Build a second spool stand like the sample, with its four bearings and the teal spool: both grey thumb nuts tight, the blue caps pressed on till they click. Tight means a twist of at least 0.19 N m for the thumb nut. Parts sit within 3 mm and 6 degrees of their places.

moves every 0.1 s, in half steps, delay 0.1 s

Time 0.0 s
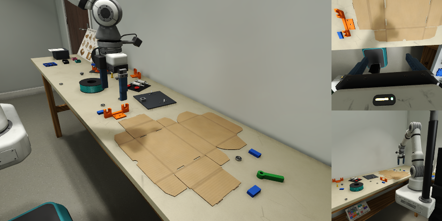C527 R462561403500600500566500425110e380459397

hold
R500494500
R500482500e500482500
R500466500e500464500
R500452500e500454500
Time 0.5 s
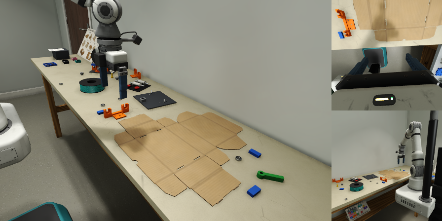C527 R462558403500600500566500425110e379458397

R500444500e496454500
R500448500e497456499
R500456500e500456500
R500458500e500456500
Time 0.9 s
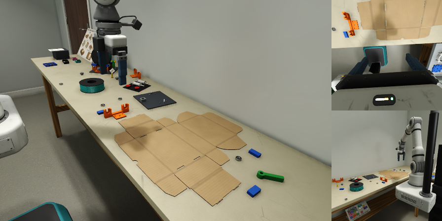C527 R462546403500600500566500425110e379446397

R500456500e500456500
R500458500e500456500
R500470500e507458501
R500486500e505474502
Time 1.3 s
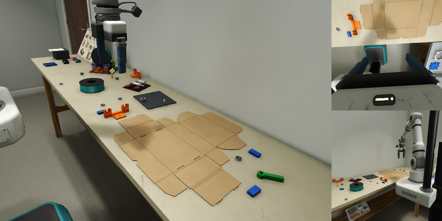C527 R462539403500600500566500425110e379439397

hold
hold
hold
hold
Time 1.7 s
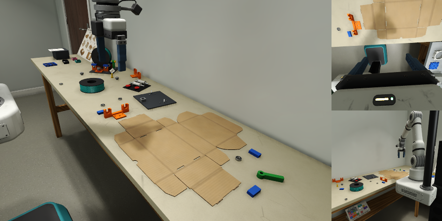C527 R462538403500600500566500425110e380436397

R496516518500500500460
R491536539500500500460
R487558561500500500460
R483570576500502500460
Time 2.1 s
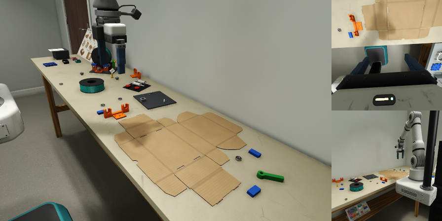C527 R461543409500600499566499425098e381436398

R481580584500502500460
R481580584502502499460
R481572575502502499460
R484562565502500499463
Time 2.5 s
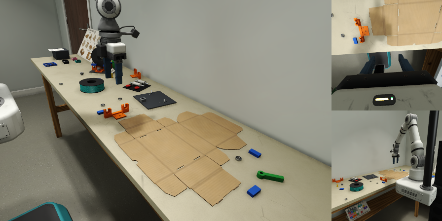C527 R457559425500600499565499424062e388439405

R487552554
R489546548501500502500
R489548553
R487556561500502500500
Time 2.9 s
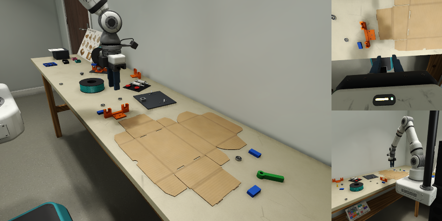C527 R454570437500600499565500424030e394443412

R484570574
R482578582502502499500
R481580584
R483574579
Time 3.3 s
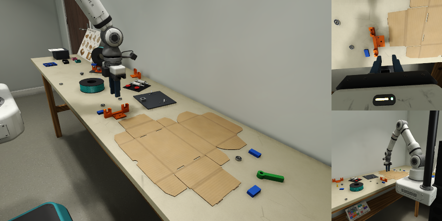C527 R451584452500600499564500423030e402450423

R486560564
R489544544
R494522523
R497506508
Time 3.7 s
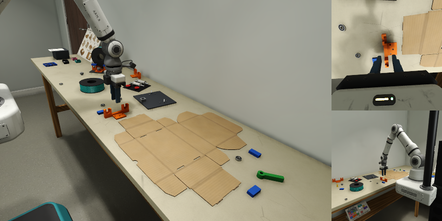C527 R449596464500600500564500423030e407458435

hold
hold
hold
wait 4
R500520500
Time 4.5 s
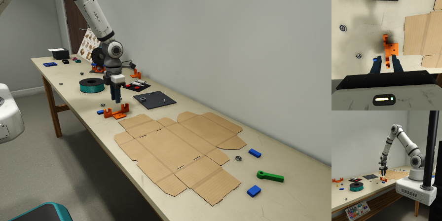C527 R449596464500600500564500423030e408459435

R500542500
R500556500
R500554500
R500548500
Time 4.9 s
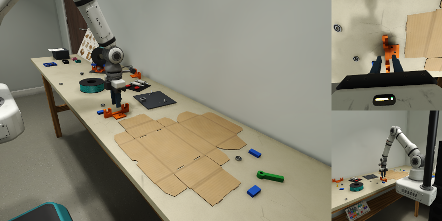C527 R449603464500600500564500423030e411463438

R500540500
R500524500
hold
hold
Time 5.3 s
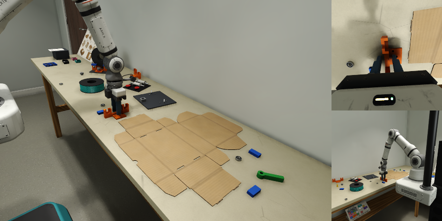C527 R448612464500600500564500423030e415469441

R500498500500500500470
hold
hold
hold
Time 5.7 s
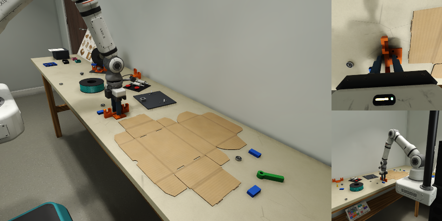C527 R449611464500600500564500423023e415469441

hold
R500500500
hold
hold
R500480500
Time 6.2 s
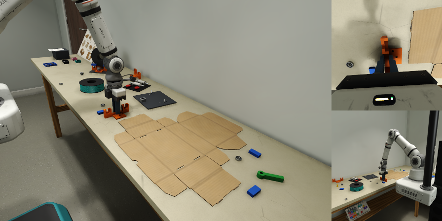C527 R449611464500600500564500423013e415469441

R501460502
R506450511500504500500
R511456517500506500500
R517460525500508500500
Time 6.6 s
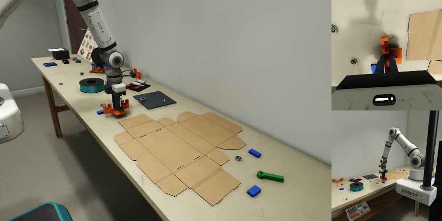C527 R449605465500600500563500423013e412465439

R517462527500508500500
R517464529500508500500
R516468526500506500500
R511480517500504500500
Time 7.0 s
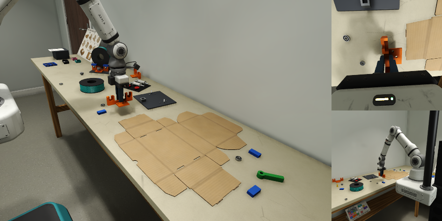C527 R452597470500600500559500419013e409462439

hold
hold
hold
B502500500
B507500499
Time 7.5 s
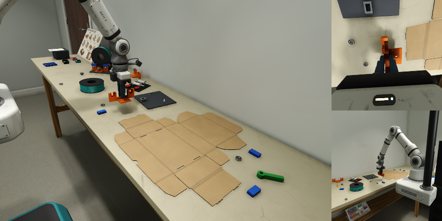C527 R454595473500600500558500418013e409462439

B514500498
B522500497
B529500496
B536500494
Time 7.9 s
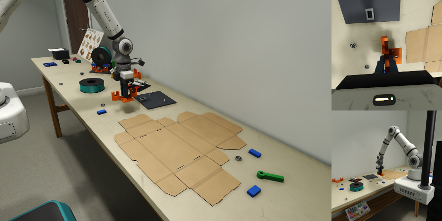C527 R458595476500600500558500418013e413462442

B541500492
B544499491
B547499491
B548498492
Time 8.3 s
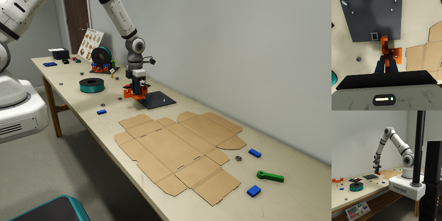C527 R471595486500600500557500418013e425462452

B547498493
R500500500 B545498495
B542498498
B537497500
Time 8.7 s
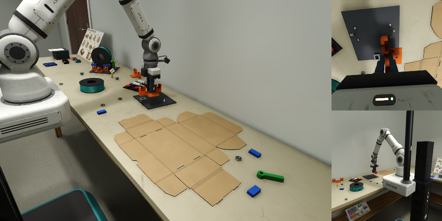C527 R487595496500600500555500416013e441462463

B531497502
B524497504
B516496506
hold
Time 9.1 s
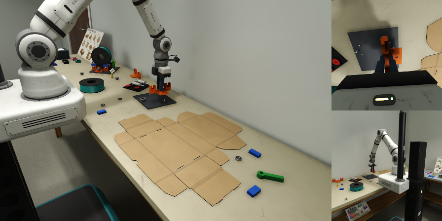C527 R499595502500600500553500415013e452462471

hold
hold
hold
hold
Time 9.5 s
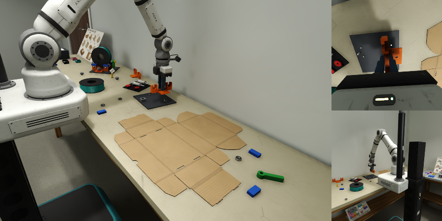C527 R500595504500600500554500416013e453462472

hold
hold
hold
hold
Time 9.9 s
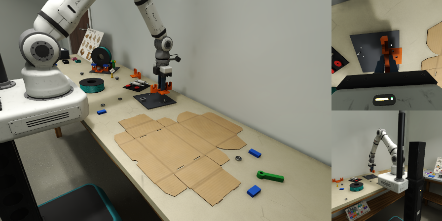C527 R500595504500600500554500416013e453462472

R503514505 B500500500
R507526510500498500500
R506524508
hold
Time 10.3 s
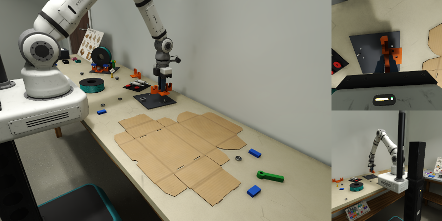C527 R500597505500600500554500416013e455464474

hold
hold
hold
hold
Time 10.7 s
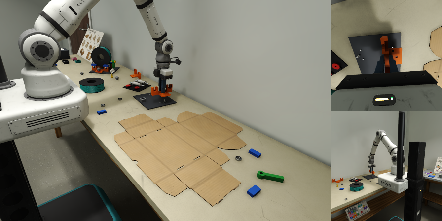C527 R501599505500600500555500416013e455465474

hold
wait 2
R500502500
R499506498
R498510496
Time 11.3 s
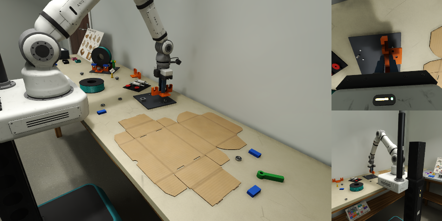C527 R501599505500600500555500416013e455465474

R497510495
R498510496
R498510496
R498510496
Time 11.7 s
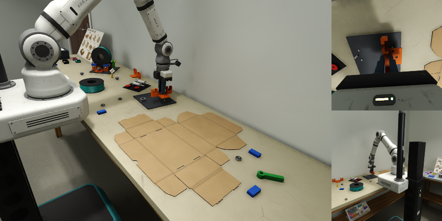C527 R500601504500600500555500416013e456466474

R499508498
R499508498
R500508500501500502500
R500508500
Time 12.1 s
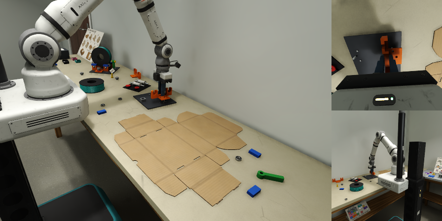C527 R500603504500600500555500416013e457467475

R500510500
R499510498
R500510500
R500510500
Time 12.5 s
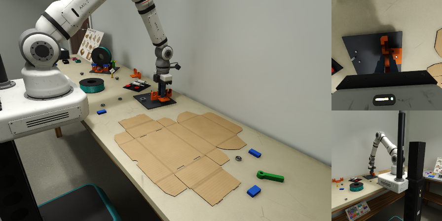C527 R500605504499600500555501416013e458469475

R500512500
R500512500
R500512500
R500510500
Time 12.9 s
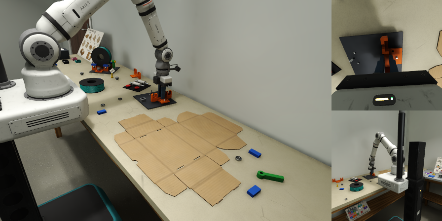C527 R500608504499600500555501416013e459470476

R500510500
R500508500
hold
hold
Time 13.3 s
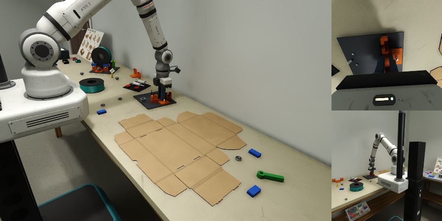C527 R500609504499600500555501416013e460471477

R500500500
hold
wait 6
R500500500500500500511
hold
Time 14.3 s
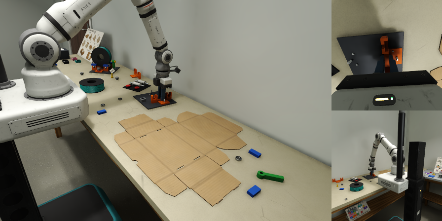C527 R500609504499600500555501416013e460471477

hold
hold
hold
hold
R500480500
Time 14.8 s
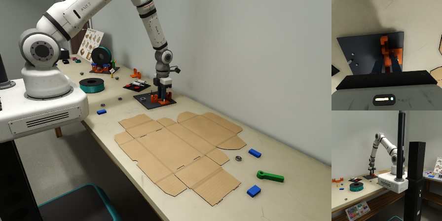C527 R500609504499600500555501416024e460471477

R500460500500500500540
R498446501502500499540
R495446507500502500540
R483452529500502500532
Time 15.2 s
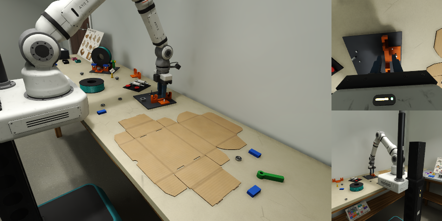C527 R500603504500600501555501416033e457467475

R472462555
R457474581500502500500
R447480602500504500500
R441488612498504501500
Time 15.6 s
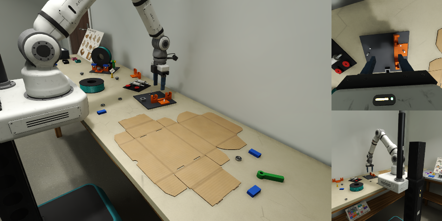C527 R495595514500600501553501415065e450463478

R440492615500504500500
R440498615500504500500
R439500613501504502500
R439502613501504502500
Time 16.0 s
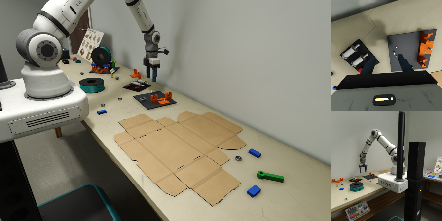C527 R483593538500600500551500414065e442466489

R440500615
R440500615502504499500
R440502615500504500500
R440504615500504500500
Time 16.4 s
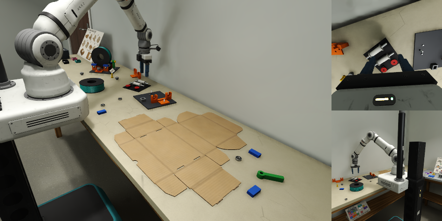C527 R471593561500600500548500412065e435473501

R440504615501504502500
R439508613503504501500
R441512612502504499500
R445520606
